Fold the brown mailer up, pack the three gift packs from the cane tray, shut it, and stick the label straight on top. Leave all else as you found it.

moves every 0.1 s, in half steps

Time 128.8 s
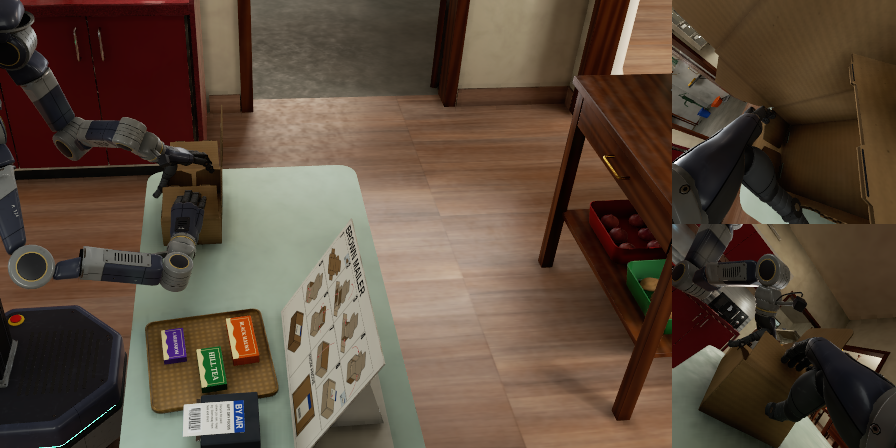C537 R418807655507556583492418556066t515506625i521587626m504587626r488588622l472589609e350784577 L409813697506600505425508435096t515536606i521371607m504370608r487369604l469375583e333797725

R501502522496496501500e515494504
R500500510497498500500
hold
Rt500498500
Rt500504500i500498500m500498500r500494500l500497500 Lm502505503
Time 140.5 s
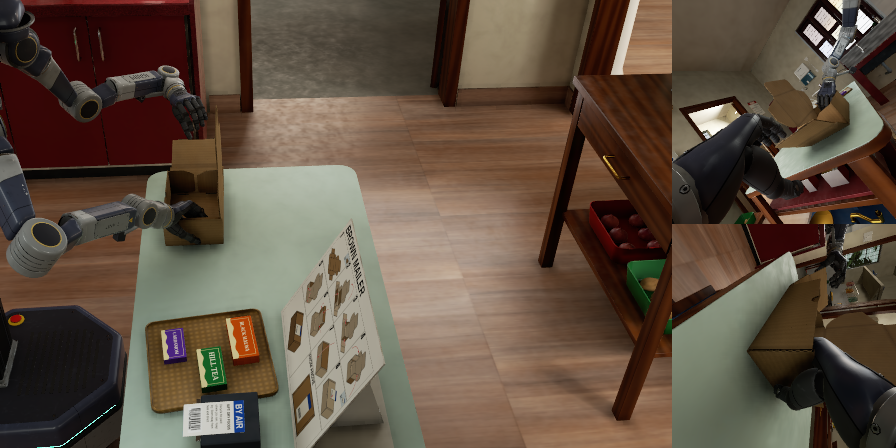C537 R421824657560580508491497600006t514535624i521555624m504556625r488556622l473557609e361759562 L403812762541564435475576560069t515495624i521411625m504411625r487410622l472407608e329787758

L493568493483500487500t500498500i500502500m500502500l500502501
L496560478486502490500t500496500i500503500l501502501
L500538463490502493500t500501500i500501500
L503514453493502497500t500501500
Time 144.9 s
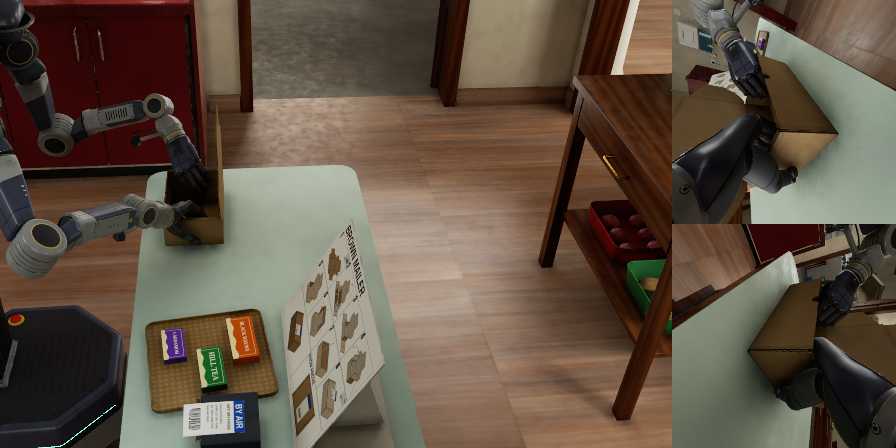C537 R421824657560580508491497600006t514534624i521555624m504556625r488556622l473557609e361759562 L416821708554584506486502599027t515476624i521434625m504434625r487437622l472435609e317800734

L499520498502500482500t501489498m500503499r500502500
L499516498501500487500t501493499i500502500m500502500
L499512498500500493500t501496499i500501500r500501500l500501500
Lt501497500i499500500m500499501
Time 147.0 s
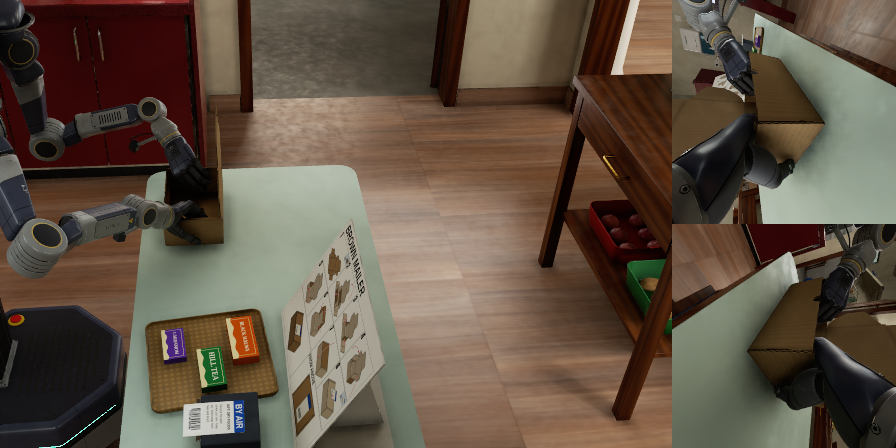C537 R421824657560580508490497599006t514535624i521556624m504556625r488557622l473557609e361759562 L416822711561579508486501599005t516464622i521444623m505444624r488443621l472442609e312801730

Lt503474489m500507498l500503500
Lt503473488i499512496m500508497r501504499l500503500
L500498500t503472488i499513495l501503499
Ll501503499
Lt502472487r500504498
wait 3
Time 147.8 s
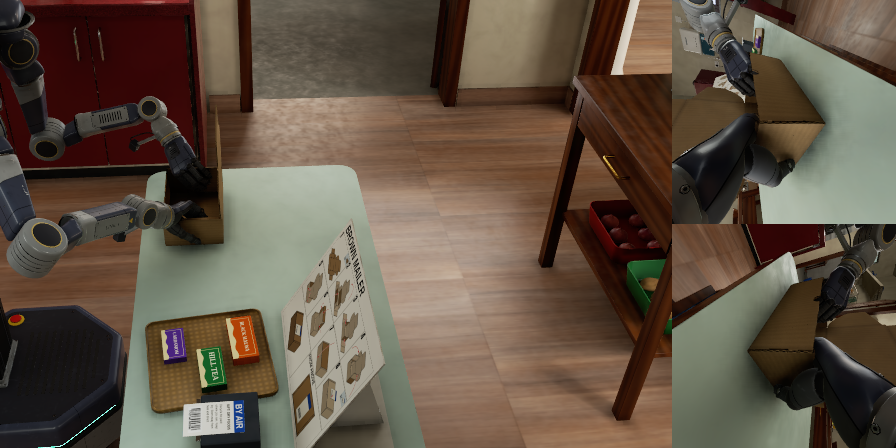C537 R421824657560580508490497599006t514535624i521556624m504556625r488557622l473557609e361759562 L416822711561579507487501599004t516464623i522446624m504445624r488444621l472444609e312801730

hold
L498498501
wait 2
L500504500
L500512500
L500516500
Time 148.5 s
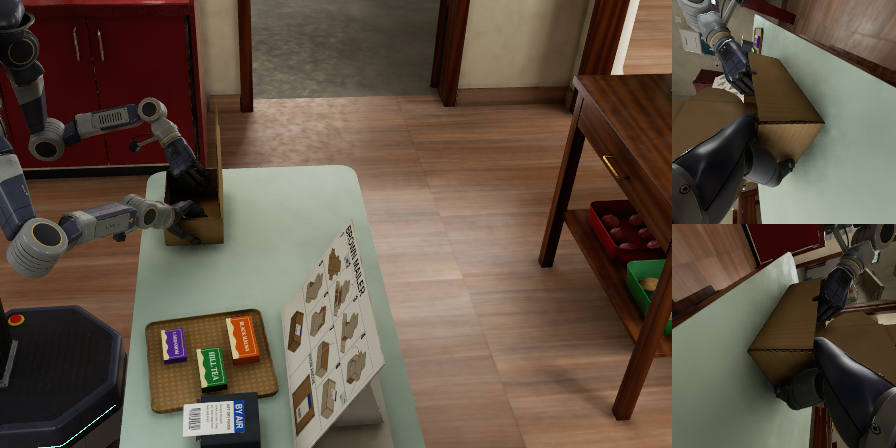C537 R421824657560580508490497600006t514535624i521556624m504556625r488557622l473557609e361759562 L416823711561579507487502599003t516464623i522446624m504445624r488444620l472444609e312801730

L500516500
L500518500t502472487r500503499l502503499
L500522500
L500524500
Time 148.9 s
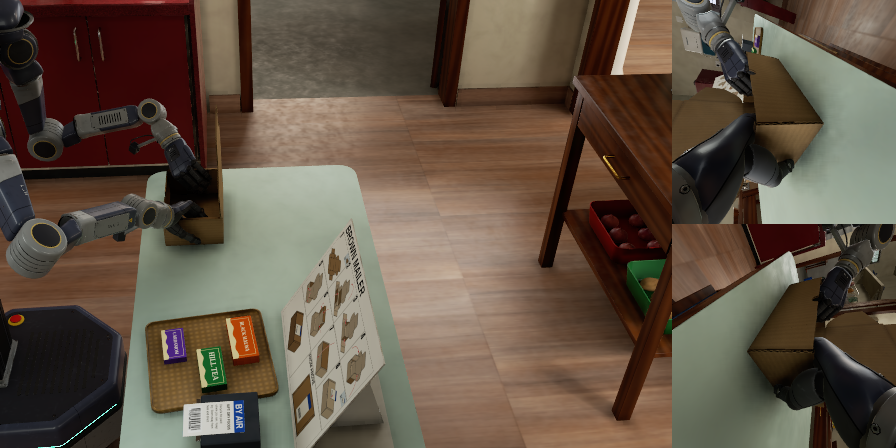C537 R421824657560579508491497600006t514535624i521556624m504556625r488557622l473557609e361759562 L416824711561579507486502599003t515464623i522446624m504445624r487444621l472444609e311801729

L500526500t504471487i498514494r501502500l501502499
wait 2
Rt501504499i500499500m500499500r500499500 L502522499t502485494i500507497m500504498r500501499l501501500
R502512496499500496500t501500500i500500501m500499500r500499500 L502520499t501500500i501500500m500501500r499500500l501500500
R504510495499502496500t500498500i500502500m500502500r500502500l500502500 L502518499t501501500i501499500m500499500r499498500l500499500
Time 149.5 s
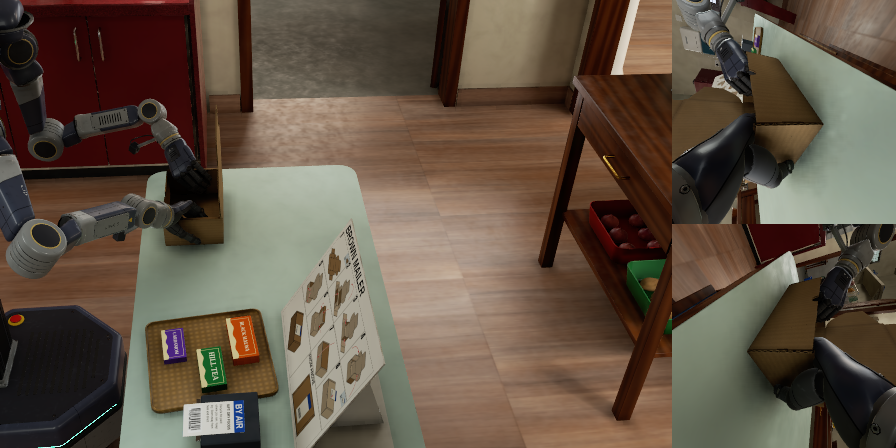C537 R421824657560580507491498600007t514534624i521556625m504557625r488557622l473558609e361760562 L416824711560579507486502599006t514466623i520445624m504444625r487443621l472444609e312801730

R504506495500502497500t500497500i500503500m500503500r500503500l500503500 L500512500t501502500i501497500m500497500r500497500l500497500
R501492494502500499500t500496500i500504500m500504500r500504500l500504500 L498502501499502498500t501502500i501496500m500496500r500496500l500495500
R495472493501498502500t500493500i500508500m500509500r500509500l499510500 L494486499497502500500t501507500i501491500m500491500r500491500l500490500
R486444498503498505500t501490500i500512500m500513500r500512500l499513500 L486458498497502502500t500513501i500487501m500487501r500487500l500485500
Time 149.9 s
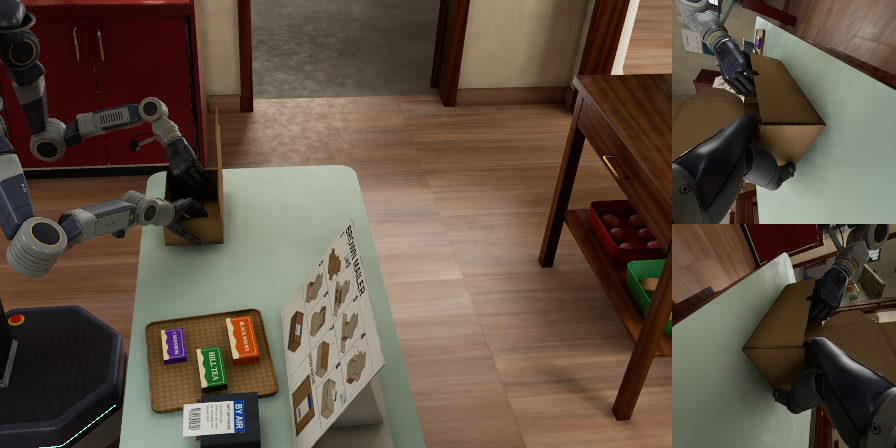C537 R421820656558581508491497600021t514528624i521563625m504564625r488565622l472566609e361757561 L415822711559581505487503599018t515471623i521438624m504437624r487436621l471435609e312801730

R478424501506496508500i500510500r500509499l500510500e515428480 L479430495495504506500t500510501i500488501m500489501
R477418499507496513500t501495500i500507500r500506499l500506500e516420481 L475418496491504509500t500505501l501492500
R478422494507502513500e503430480 L476418500489502513500m500497500l501497500
R486436473509514513500l500502500e477454472 L476426517483496517500
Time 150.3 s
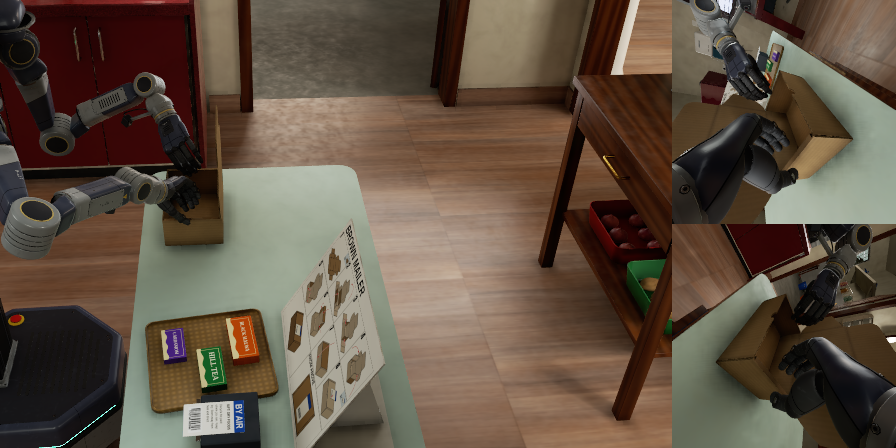C537 R416803654551585512493491599036t515522624i521572625m504573625r488573621l472574609e362742556 L410804710552585498488509599035t515479625i521428625m504428625r487428621l472425609e317800734

R496452446512528516500 L472434537475488520500
R505468420516542518500 L468446562467476526500
R512478403518552519500 L466458583459466529500
R516482392518558519500e419498469 L466466593456462531500
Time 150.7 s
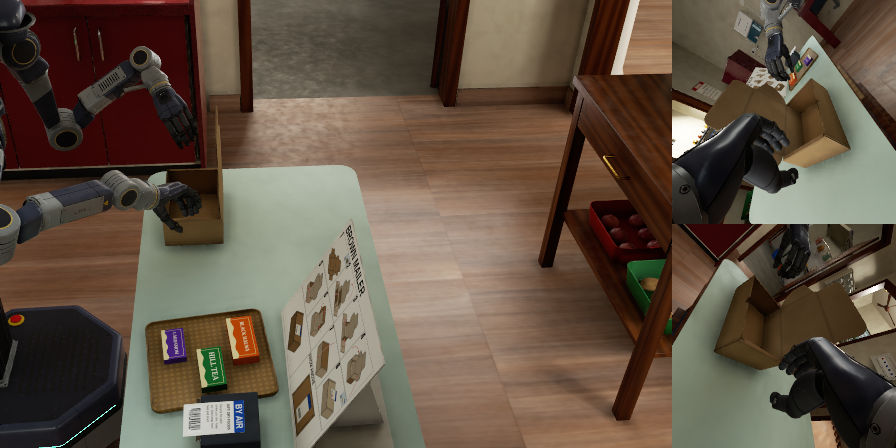C537 R418796635541591507529480594036t515521624i521572625m504573625r488573621l472575609e347739547 L402793725537591483464531588036t515479625i521428625m504428625r487428621l472425609e320799739

R518484391517560520500e425492475 L467468598456460531500
R518486391516558518500e430498481 L465468599454460533500e497492530
R517486390516558518500e436498487 L466470591458464530500
R517484390517560520500e447496491 L480482554477478519500
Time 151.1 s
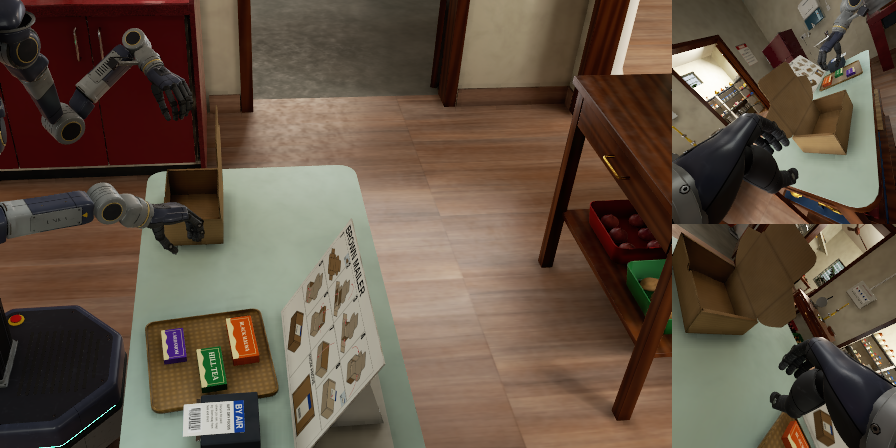C537 R422793610529596503570477568036t515521624i521572625m504573625r488573621l472575609e331738542 L395786744524589462434544561036t515479625i521428625m504428625r487428621l472425609e319797744

R515484398516556518500e462494495 L493494517493494507500
R509492437510534510500
R503498480
hold
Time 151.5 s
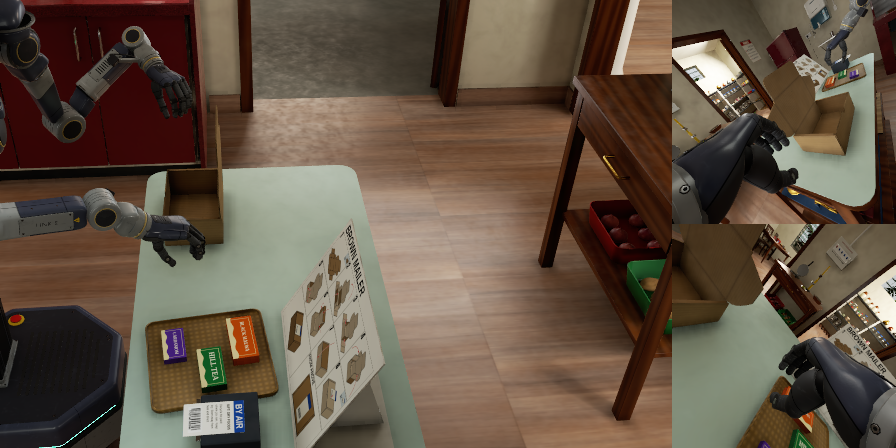C537 R424792599523597504584478550036t515521624i521572625m504573625r488573621l472575609e325738542 L394786744523589461433544560036t515479625i521428625m504428625r487428621l472425609e319796745

hold
hold
hold
R496498501 L497500500
R494498499 L497502500
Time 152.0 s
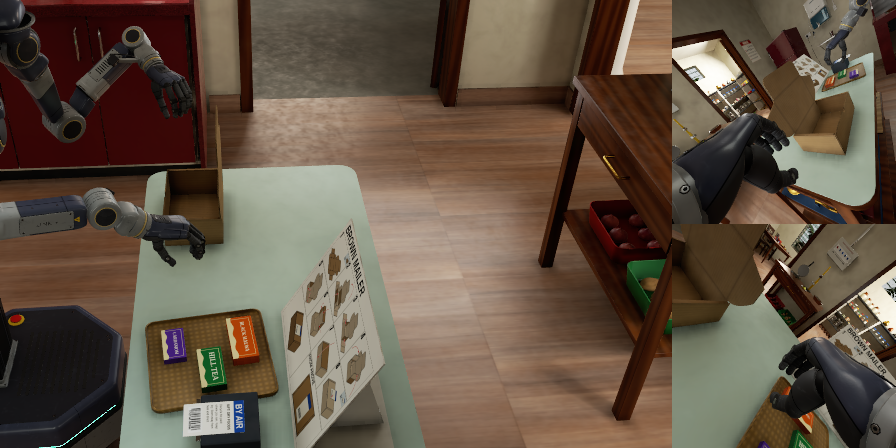C537 R423792599523597503584478550036t515521624i521572625m504573625r488573621l472575609e325737542 L394786744523589461433544561036t515479625i521428625m504428625r487428621l472425609e319796745

hold
R498500501
R498500501
hold
B499496500
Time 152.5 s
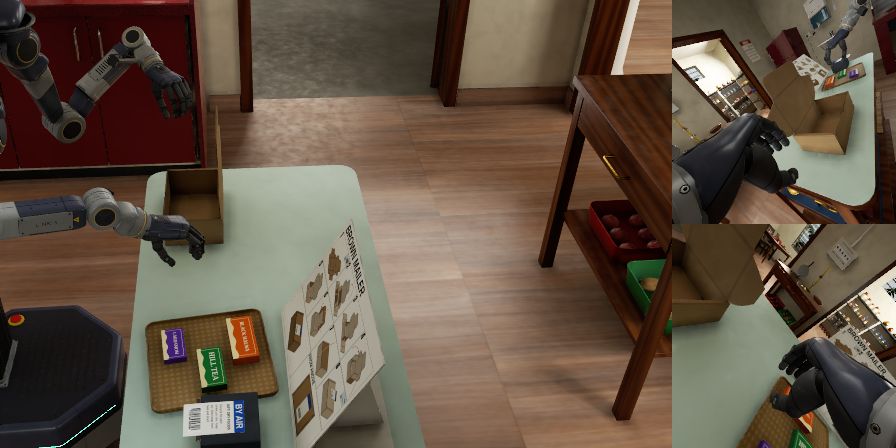C537 R423792599523597503584478550036t515521624i521572625m504573625r488573621l472575609e325737542 L394786744523589461433544561036t515479625i521428625m504428625r487428621l472425609e319797745

B497486500
B493472500
B490459499
B488450499
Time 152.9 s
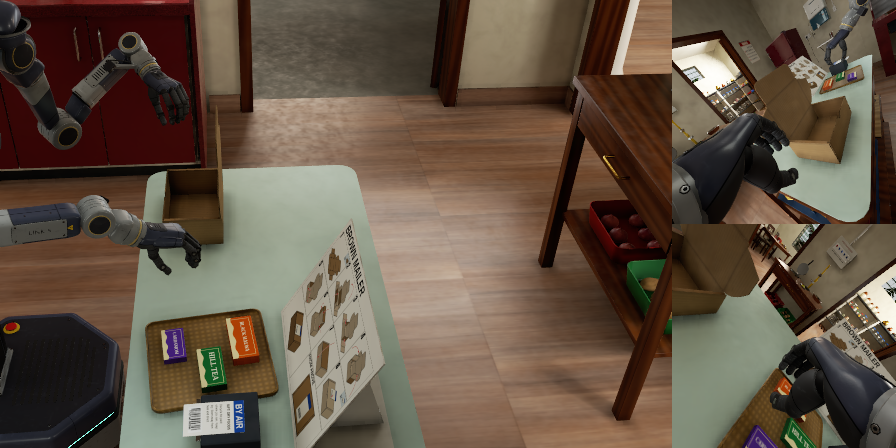C537 R422792589523597503584479550036t515521624i521572625m504573625r488573621l472575609e323737530 L393787734523589461433544560036t515479625i521428625m504428625r487428621l472425609e318797733

B487446499
B487447499
B489452500
B491461500
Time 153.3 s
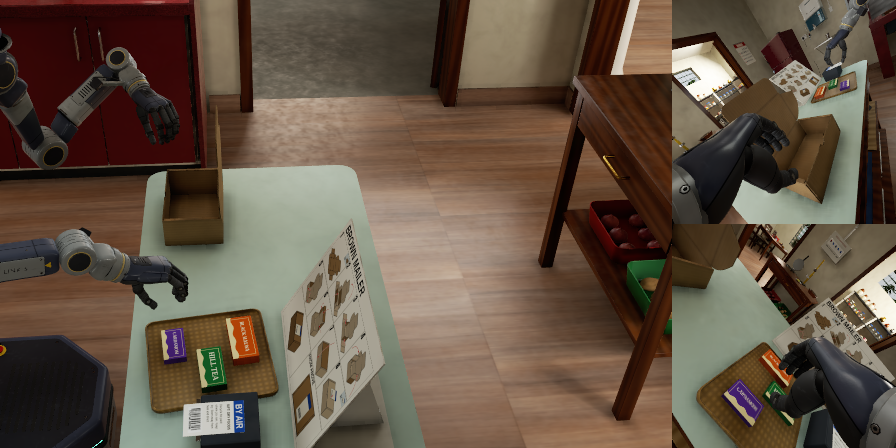C537 R419792563523597504584478550036t515521624i521572625m504573625r488573621l472575609e321737506 L391786708523589461434543561036t515479625i521428625m504428625r487428621l472425609e315797710

B494474500
B497488500
hold
hold
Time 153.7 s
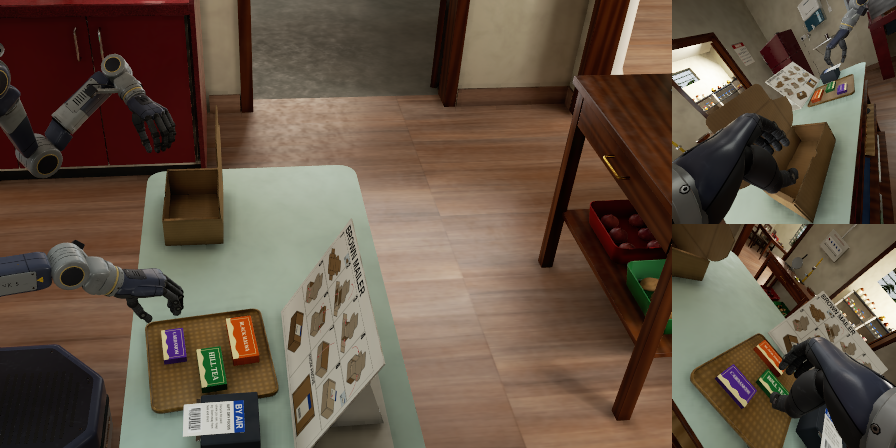C537 R419792556523597503584478550036t515521624i521572625m504573625r488573621l472575609e321738499 L390786701523589461434543561036t515479625i521428625m504428625r487428621l472425609e315796702

hold
hold
hold
hold
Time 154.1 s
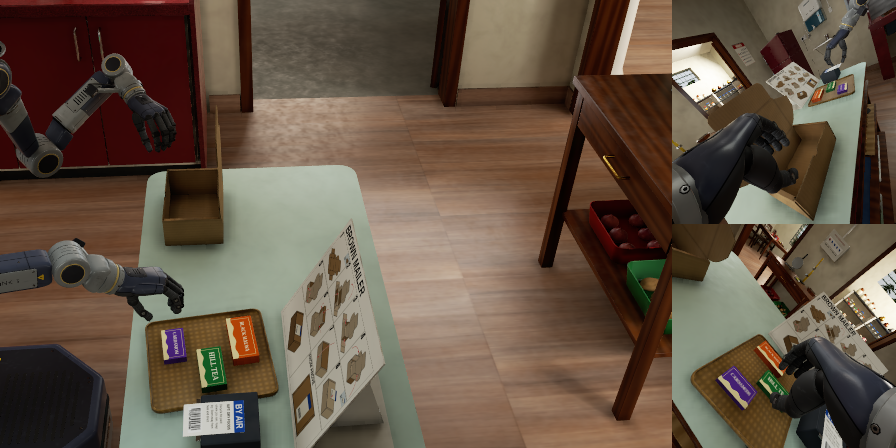C537 R419792556523597503584478550036t515521624i521572625m504573625r488573621l472575609e320737499 L390786701523589461434544561036t515479625i521428625m504428625r487428621l472425609e315797702

hold
hold
R544516517507508510500t500493500i500507500m500507500r500507500l500506500
R592534532511518519500t500484500i500515500m500515500r500514501l500515500
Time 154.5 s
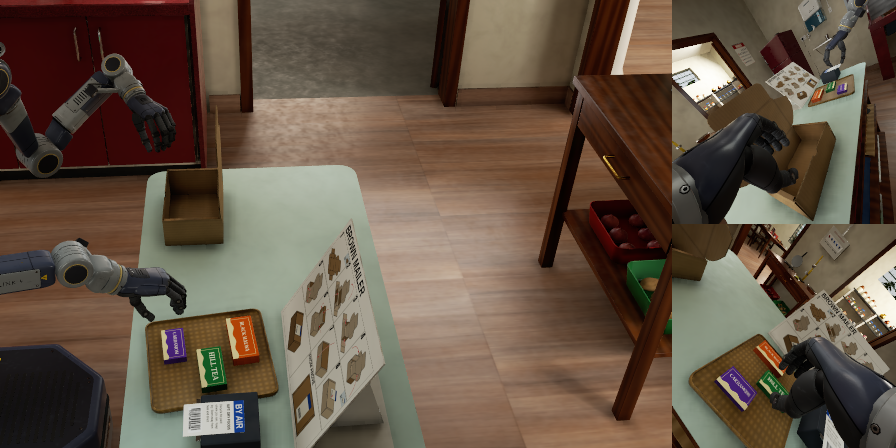C537 R422793557520598505586480547039t515520624i521574625m504574625r488575621l472577609e325739500 L390786701523589461434544561036t515479625i521428625m504428625r487428621l472425609e315797702

R610542540514520522500i500514500m500514500r500514500e636518538
R608540538514522522500e627512550
R606536537512522521500l500502499e618516561
R597534536511520519500r500501500e606518569
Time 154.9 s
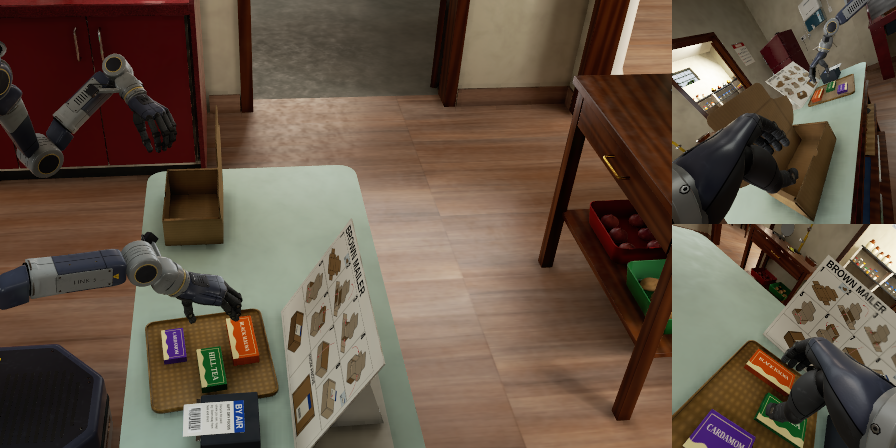C537 R446803566504599513595493531067t515506624i521588625m504588625r488588621l472590609e353743511 L390786701523589461434543561036t515479625i521428625m504428625r487428621l472425609e315797702

R559520524508512511500e564512548
R519504509
hold
hold
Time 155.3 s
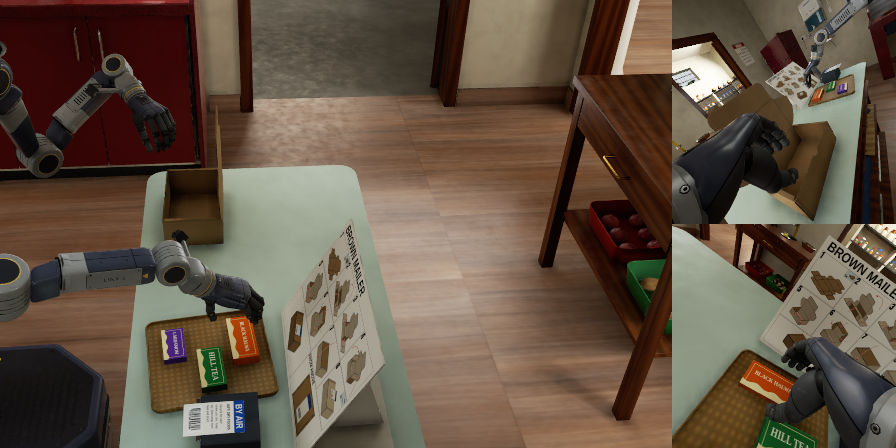C537 R454806570499599516596497526068t515505624i521588625m504588625r488589621l473588610e361744516 L390786701523589461434544561036t515479625i521428625m504428625r487428621l472425609e314797702

hold
hold
R500500500
R502498499
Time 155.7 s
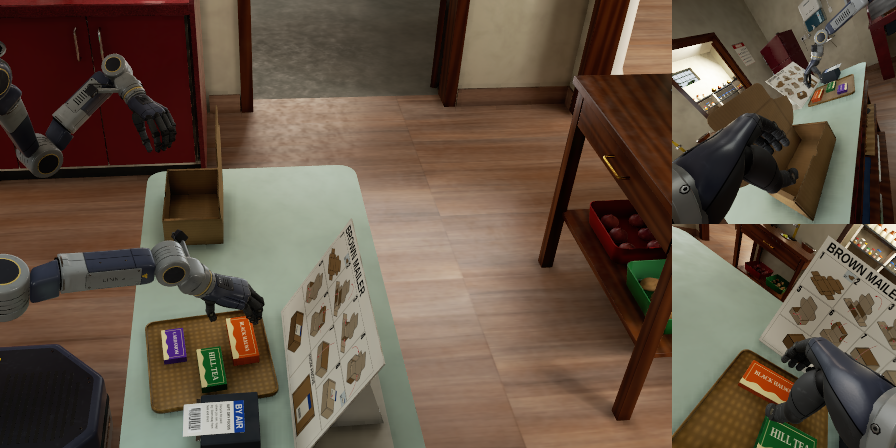C537 R454806569499599516596497526068t515505624i521588625m504588625r488589621l473587610e361744517 L390786701523589461434544561036t515479625i521428625m504428625r487428621l472425609e314797702

hold
hold
hold
R511530505500502500500
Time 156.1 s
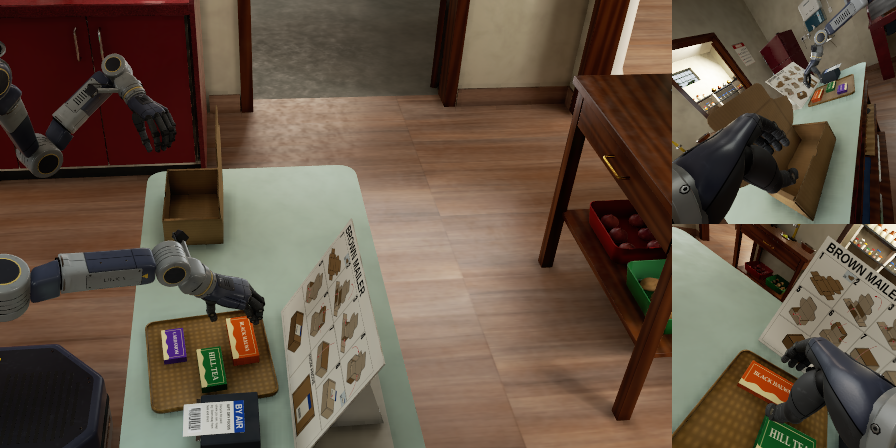C537 R455806569500599516596496526068t515505624i521588625m504588625r488589621l473587610e361744517 L390786701523589461434544561036t515479625i521428625m504428625r487428621l472425609e314797702

R521562509
R519566509
R512554503e515526524
R504546502
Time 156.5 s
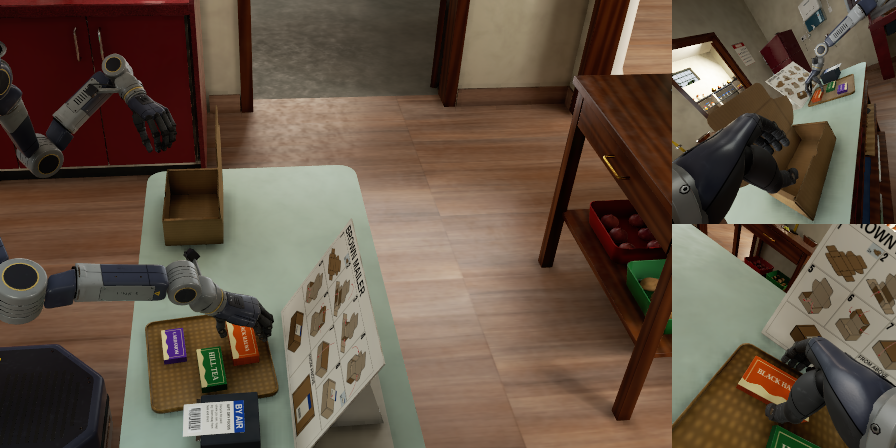C537 R459820571499599516597497526068t515505624i521588625m504588625r488589621l473587610e365751523 L390786701523589461434544561036t515479625i521428625m504428625r487428621l472425609e315797702

R498536501
R497520500
hold
R498500501
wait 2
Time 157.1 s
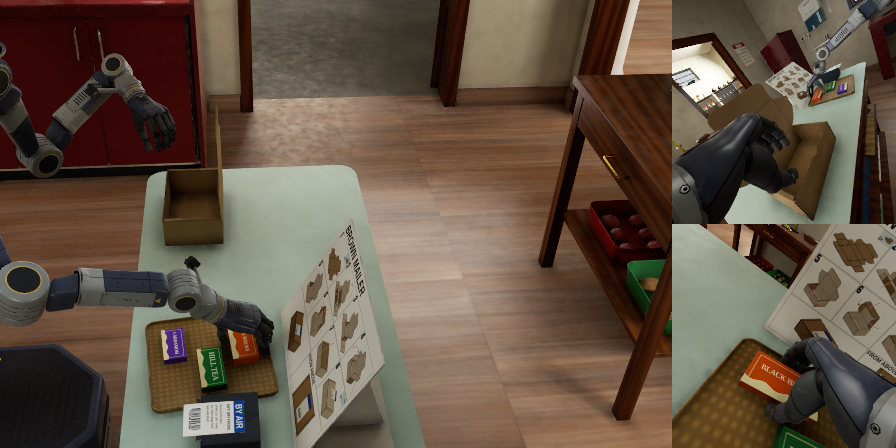C537 R459824571499599516597496525067t515505624i521588625m504588625r488589621l473587610e365754524 L390786701523589461434544561036t515479625i521428625m504428625r487428621l472425609e315797702

hold
R497498500m501501500
R496498501
hold
R497498500
Rm499500500
hold
Rt500506500i500494500m500495500r500495500l500498500
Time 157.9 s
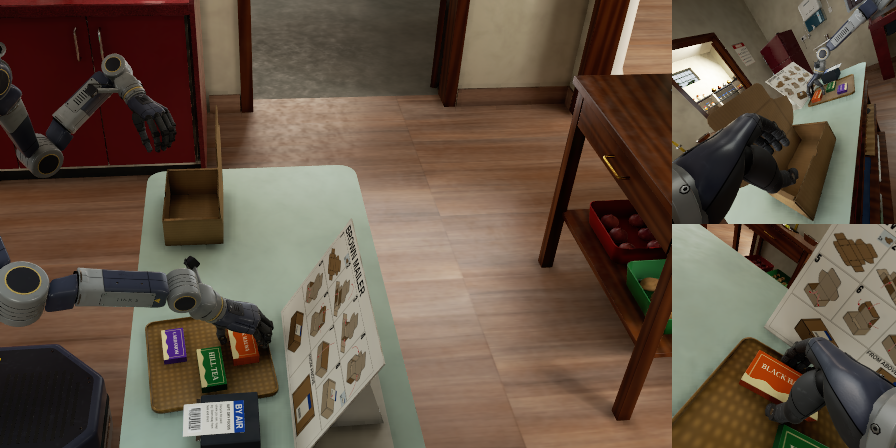C537 R458824571499599516597497525068t515505624i521588625m504589625r488589621l473587610e365754524 L390786701523589461434544561036t515479625i521428625m504428625r487428621l472425609e315797702

Rm500495500l500498500
Rt500506500i500494500m500495500r500495500l499500499
Rt500505500i500494500m500495500r500495500l499503498
Rt500499500m500495500r500495500
